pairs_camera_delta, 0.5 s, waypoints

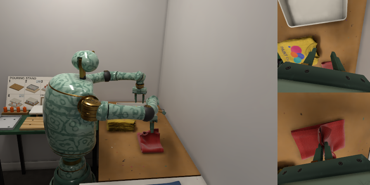R 93 273 1563, -2 99 10, 21 11 -97, 7. L 6 72 1799, -2 94 34, 98 9 -19, 48. Base. Camera 878, 7 -94 -34

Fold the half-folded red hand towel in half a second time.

R: position x=-2 y=-3 z=+10 rotation rx=+0.5 ry=+0.1 rz=-0.3 grip=-3 | L: position x=+0 y=+0 z=+0
